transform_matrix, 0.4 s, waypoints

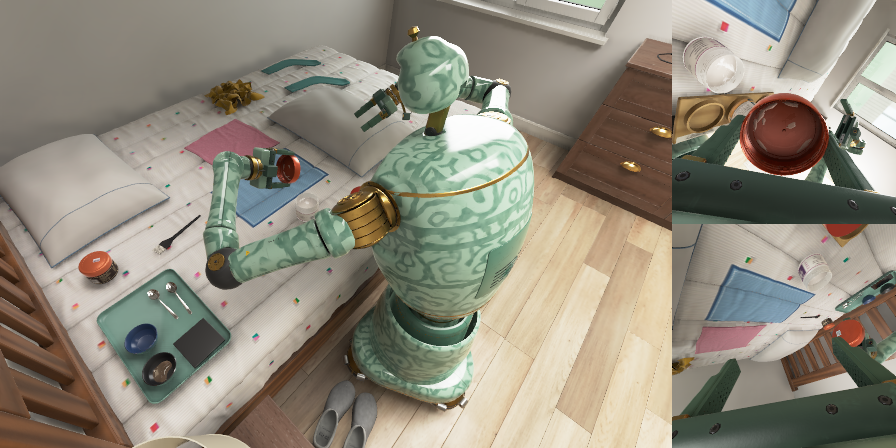R 547 -160 279, 35 73 -58, -83 53 17, 110. L 535 168 244, 0 -87 -50, 30 -47 83, 88. Base. Camera -158 587 923, 48 -44 -76, -65 -76 2
right matrix: -0.436 -0.828 0.352 0.547 -0.421 0.534 0.734 -0.160 -0.796 0.172 -0.581 0.279; gripper: 0.110
left matrix: 0.955 0.296 0.003 0.535 0.149 -0.472 -0.869 0.168 -0.256 0.830 -0.495 0.244; gripper: 0.088
base: 0.000 0.000 0.000

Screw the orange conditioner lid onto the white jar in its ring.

right matrix: -0.035 -0.987 0.157 0.534 -0.181 0.161 0.970 -0.088 -0.983 0.005 -0.184 0.320
left matrix: 1.000 0.012 0.007 0.532 0.009 -0.166 -0.986 0.064 -0.011 0.986 -0.166 0.309; gripper: 0.065
